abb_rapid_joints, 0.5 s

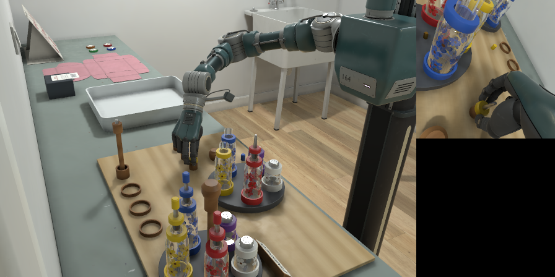R joints 64 56 -76 102 78 -49 -6, 546 -138 48, -1 0 -100, 65 76 -1, 21, tips 15 30 124, 24 66 125, 6 66 125, -9 40 64, -21 40 58. Torso joints 625. Base. Camera 930 747 621, -39 -79 -47, -90 44 0
MoveAbsJ [63.9,55.6,-76.1,101.5,77.9,-48.7,-6.4], vmax, fine, tool0;
g_MoveTo 20.9;
Set_thumb [15.0,30.0,124.1];
Set_index [23.7,65.9,124.9];
Set_middle [6.0,65.9,124.8];
Set_ring [-9.5,40.5,64.2];
Set_little [-21.0,39.5,58.1];
Set_torso [624.9];
Set_base [0.0,0.0,0.0];

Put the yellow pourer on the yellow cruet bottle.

MoveAbsJ [69.6,54.8,-73.1,105.1,79.7,-56.4,-1.7], vmax, fine, tool0;
g_MoveTo 5.3;
Set_thumb [16.1,47.3,119.2];
Set_index [22.9,56.9,123.1];
Set_middle [6.1,58.0,121.9];
Set_ring [-9.9,40.2,58.7];
Set_little [-20.1,40.5,54.7];
